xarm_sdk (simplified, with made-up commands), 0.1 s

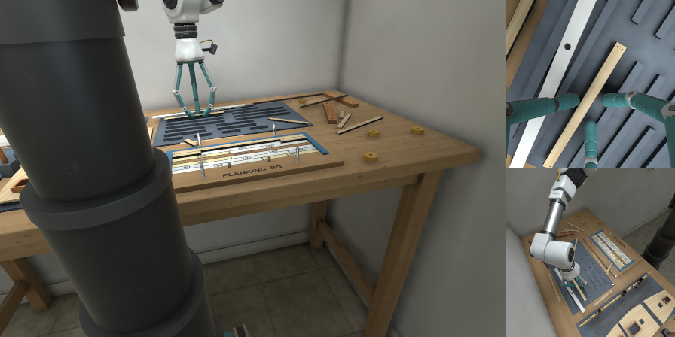R 540 -151 846, 0 1 -100, -100 10 0, 29, tips 0 -21 199, 18 10 200, -17 10 199. Base. Camera -240 -78 1070, 84 -25 -49, -32 -95 -6
arm.set_servo_cartesian([539.5, -150.6, 845.7, -180.0, 0.4, -95.7])
arm.set_gripper_position(139)
arm.move_thumb(0.0, -21.1, 199.4)
arm.move_index(17.8, 10.5, 199.7)
arm.move_middle(-17.5, 10.3, 199.4)
base.move(0.0, 0.0, 0.0)

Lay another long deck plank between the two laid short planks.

arm.set_servo_cartesian([539.8, -150.9, 846.0, -180.0, 0.4, -95.7])
arm.set_gripper_position(90)
arm.move_thumb(0.0, -16.1, 199.4)
arm.move_index(12.8, 7.5, 199.7)
arm.move_middle(-13.5, 8.3, 199.4)
